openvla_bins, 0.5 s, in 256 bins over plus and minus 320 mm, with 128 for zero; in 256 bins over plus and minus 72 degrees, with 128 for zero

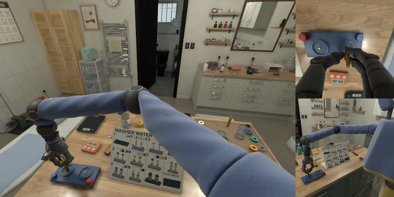R -467 361 757, -1 86 51, -98 -11 16, 1, tips 0 -11 176, 15 12 178, -15 12 177. Base. Camera 805, 0 -86 -51

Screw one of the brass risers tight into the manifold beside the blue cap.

127 129 127 127 197 169 0 128 128 128 128 128 128 128 128 128 128 128 128
